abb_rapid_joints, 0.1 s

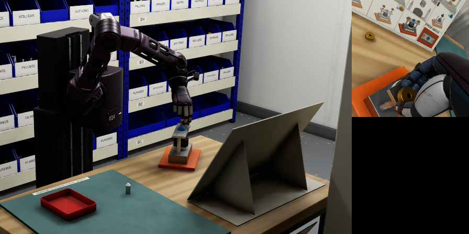R joints 153 17 -140 112 108 -73 116, 463 -128 126, 0 0 -100, 64 -77 0, 20, tips 14 23 105, 20 54 105, 5 55 105, -8 34 55, -18 33 49. Torso joints 502. Base. Camera 1176 -1876 759, -37 87 -31, 91 40 4
MoveAbsJ [152.9,17.4,-140.3,111.8,107.6,-73.4,116.1], vmax, fine, tool0;
g_MoveTo 19.6;
Set_thumb [13.6,22.8,104.5];
Set_index [19.7,54.4,104.8];
Set_middle [5.1,55.5,104.8];
Set_ring [-8.0,34.3,54.8];
Set_little [-18.0,33.1,49.4];
Set_torso [501.9];
Set_base [0.0,0.0,0.0];

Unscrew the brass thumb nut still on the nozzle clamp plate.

MoveAbsJ [151.1,31.5,-134.0,119.5,94.2,-67.0,96.0], vmax, fine, tool0;
g_MoveTo 3.8;
Set_thumb [13.6,37.8,100.5];
Set_index [18.7,49.4,103.8];
Set_middle [4.6,49.3,102.5];
Set_ring [-8.0,34.3,52.5];
Set_little [-17.0,33.1,47.4];
